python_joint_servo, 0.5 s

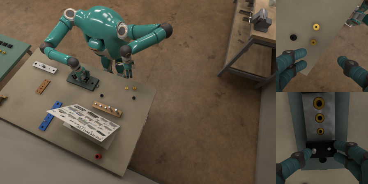R joints 88 31 -64 101 83 -98 -94, 409 3 935, -1 -1 -100, -100 1 1, 37, tips 0 -26 145, 12 28 146, -12 28 146. L joints 68 116 -41 131 -63 88 -110, 292 367 1070, 0 0 -100, -87 -50 0, 52, tips 0 35 146, 12 -34 146, -12 -34 147. Torso joints 469. Base. Camera 778 660 1983, -36 -17 -92, -37 93 -2
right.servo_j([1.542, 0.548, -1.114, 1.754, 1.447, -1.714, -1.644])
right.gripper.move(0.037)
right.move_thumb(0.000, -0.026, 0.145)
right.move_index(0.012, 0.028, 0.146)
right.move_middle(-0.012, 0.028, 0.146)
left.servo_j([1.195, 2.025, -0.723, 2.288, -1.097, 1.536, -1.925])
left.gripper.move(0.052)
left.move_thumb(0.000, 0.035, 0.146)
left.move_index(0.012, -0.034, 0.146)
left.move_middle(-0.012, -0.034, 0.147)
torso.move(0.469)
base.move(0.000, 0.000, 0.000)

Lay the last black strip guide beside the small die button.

right.servo_j([1.524, 0.544, -1.128, 1.752, 1.427, -1.698, -1.648])
right.gripper.move(0.022)
right.move_thumb(0.000, -0.002, 0.134)
right.move_index(0.012, 0.008, 0.139)
right.move_middle(-0.012, 0.008, 0.139)
left.servo_j([1.195, 2.027, -0.723, 2.288, -1.096, 1.535, -1.925])
